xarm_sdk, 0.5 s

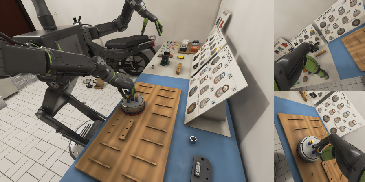R 435 -108 107, 2 0 -100, 88 47 2, 7, tips 15 35 125, 24 57 126, 6 56 126, -10 40 66, -22 39 59. L 495 292 317, 0 0 -100, -100 0 0, 96, tips 15 12 123, 21 -106 124, 4 -106 125, -13 -107 122, -28 -104 102. Base. Camera 624 -566 505, -23 77 -60, 97 24 -7
right.set_servo_cartesian([434.9, -107.8, 107.3, 179.1, 0.3, 117.7])
right.set_gripper_position(63)
right.move_thumb(15.1, 34.6, 124.8)
right.move_index(24.3, 57.1, 126.4)
right.move_middle(6.1, 56.5, 126.1)
right.move_ring(-10.1, 40.1, 65.7)
right.move_little(-21.7, 39.2, 59.4)
left.set_servo_cartesian([495.3, 292.2, 317.0, 179.9, 0.0, -90.0])
left.set_gripper_position(850)
left.move_thumb(15.1, 12.0, 123.1)
left.move_index(21.1, -105.6, 124.2)
left.move_middle(4.0, -106.2, 125.3)
left.move_ring(-12.5, -106.9, 121.5)
left.move_little(-28.1, -104.4, 102.2)
base.move(0.0, 0.0, 0.0)

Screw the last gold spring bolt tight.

right.set_servo_cartesian([434.0, -108.5, 106.6, 179.6, 0.1, 98.2])
right.set_gripper_position(0)
right.move_thumb(17.0, 53.9, 117.5)
right.move_index(21.4, 45.6, 122.0)
right.move_middle(5.3, 49.1, 121.4)
right.move_ring(-10.0, 40.1, 61.0)
right.move_little(-20.5, 40.2, 55.9)
left.set_servo_cartesian([495.0, 291.8, 317.3, 179.9, -0.1, -90.0])
